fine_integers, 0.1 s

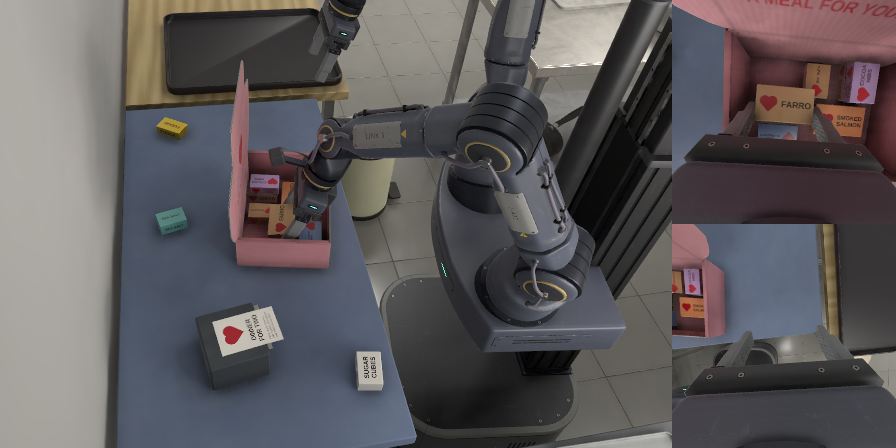R 428 -319 173, 34 3 -94, 9 -100 0, 91. L 494 24 52, 39 -2 -92, -6 -100 0, 78. Base. Camera 523 818 926, -10 -66 -74, -99 7 7
42754,-31949,17326,-30736,-1384,-5448,9109,49424,2404,5231,30695,-902,6282,7782,0,0,0

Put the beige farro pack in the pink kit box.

42753,-31951,17330,-30739,-1384,-5448,9109,49377,2465,4778,30717,-902,6237,8453,2,-5,0
